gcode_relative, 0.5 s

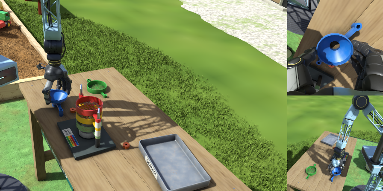R 100 484 825, 0 0 -100, -20 98 0, 106, tips 0 -66 175, 30 56 178, 0 63 177, -30 56 178. Base. Camera 1096 -392 1652, -41 75 -52, 83 54 12

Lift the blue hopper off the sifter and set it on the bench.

G91 G1 X0.9 Y0.0 Z1.1 A0.0 B0.0 C0.0 S116.9
M100 (thumb) 0.0 -6.6 -0.1
M100 (index) 0.0 9.5 0.0
M100 (middle) 0.0 6.9 -0.1
M100 (ring) 0.0 9.6 0.0
